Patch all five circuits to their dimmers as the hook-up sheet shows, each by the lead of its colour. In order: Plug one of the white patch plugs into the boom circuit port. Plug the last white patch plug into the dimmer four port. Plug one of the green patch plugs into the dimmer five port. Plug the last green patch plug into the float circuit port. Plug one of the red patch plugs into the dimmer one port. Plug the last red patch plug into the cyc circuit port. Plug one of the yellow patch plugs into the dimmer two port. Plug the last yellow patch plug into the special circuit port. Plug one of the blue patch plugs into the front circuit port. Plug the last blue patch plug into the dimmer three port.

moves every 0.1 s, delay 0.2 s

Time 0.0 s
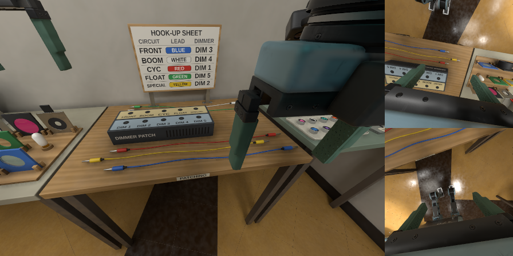C537 R525534281500600500600500507110e598503281 L421514318500600500400500491110e388494258

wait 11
R500498500e499502503 L500498500
R500494500e495506509 L500493499e501494499
R500488499e493506512 L500488499e501489498
R500483499e492502511 L500483500e502483498
R500479500501500500500e491496509 L500478500e503479498
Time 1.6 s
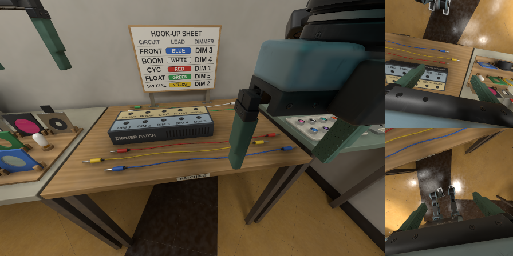C537 R525534281500600500600500507110e597505283 L421514318500600500400500491110e388494258

R500475500e490493508 L500474499501500500500e504477498
R500474500e491489505 L500473499e505477498
R500477500e495485501 L500477500e505478498
R500479500e498482498 L500480500e504480499
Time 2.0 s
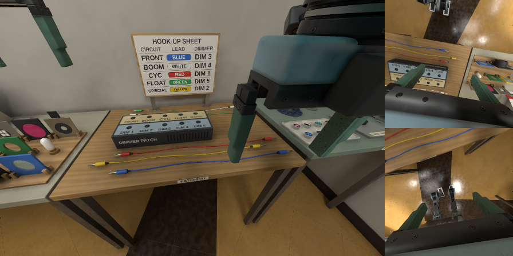C537 R525533283500600501600500507110e593512290 L420512320500600500400500491110e389494260

R500481500e500482497 L501481500e503481499
R500481500e500481497 L500480500e503480499
R500481500e501480497 L500480500e502480498
R500480499e501479496 L500480500e502479498
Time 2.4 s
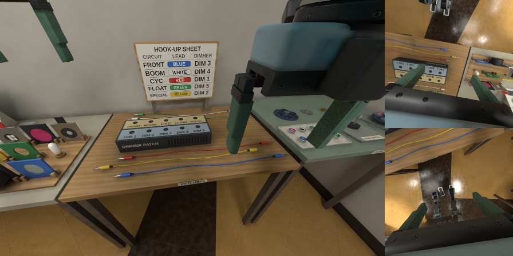C537 R524531286500600500600500507110e591514292 L420511322500600500400500491110e391493261

R500477499e500478496 L500477500e504478498
R500477500e500478496 L500477499e504478498
R500479500e501479495 L500479499e502479498
R500479500e501478495 L500479500e502479498
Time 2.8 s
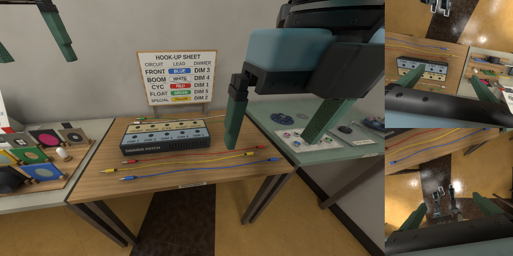C537 R524532288500600500600500507110e591514293 L420511325500600501400500491110e392494263

R500478500501500500500e501477494 L500478500e503478498
R500478500e501478494 L500477500e504478498
R500479500e501478494 L500478500e504478498
R500482501499500500500e502480493 L500483501e503480498
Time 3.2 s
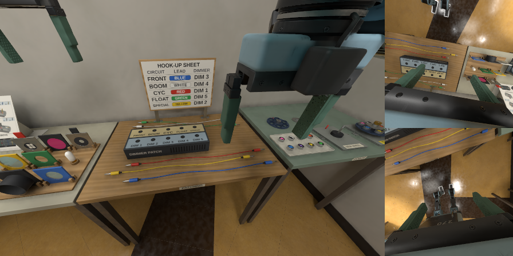C537 R524533293500600501600500507110e591515295 L420513329500600501400500491110e393495267

R500488502e503484493 L500490503e502483498
R499495502499500500500e502492496 L500497503e501491500
R500500502 L500502503499500500500e502499502
R500501501
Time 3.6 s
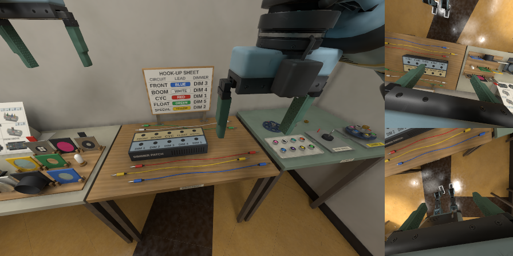C537 R523537300500600500600500507110e591518299 L419517336500600501400500491110e394498273

hold
hold
hold
B502499501
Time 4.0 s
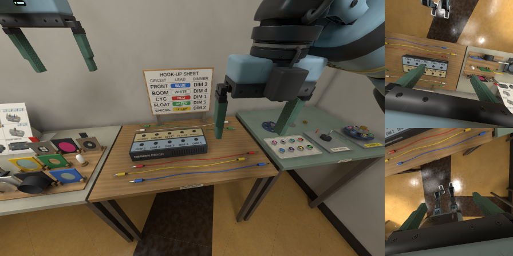C537 R523539301500600499600500507110e591519300 L419519338500600499400500491110e395499274

B510497503
B524493507
B539489511
B549486514
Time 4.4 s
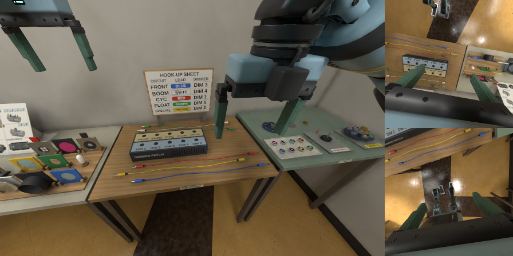C536 R523539301500600500600500507110e591519301 L419519338500600500400500491110e395499275

B554485515
L500500501 B553486515
B547487514
B536490511
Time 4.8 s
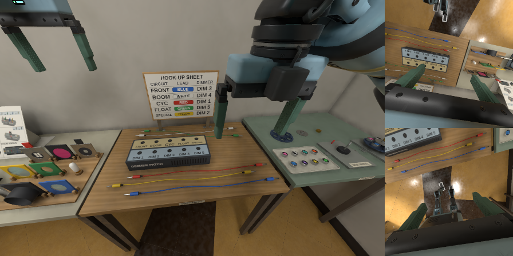C537 R523539301500600500600500507110e591519303 L419519338500600500400500491110e395499276

R500499497 B523493507
hold
hold
hold
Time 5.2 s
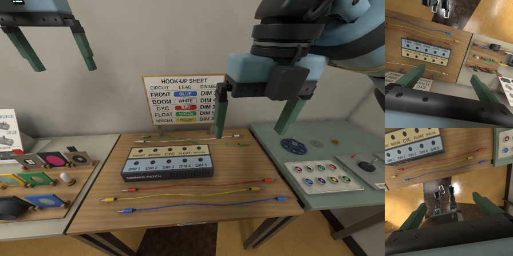C537 R523539301500600499600500507110e591519300 L419519338500600499400500491110e394499273

hold
hold
hold
hold
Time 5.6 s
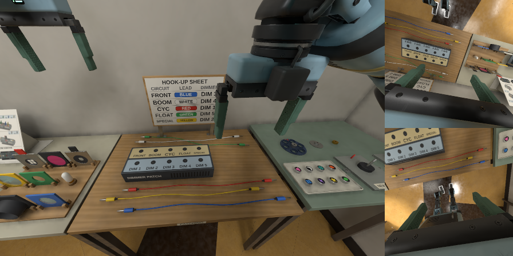C536 R523538301500600500600500507110e591519301 L419518338500600500400500491110e395499275

hold
hold
hold
hold
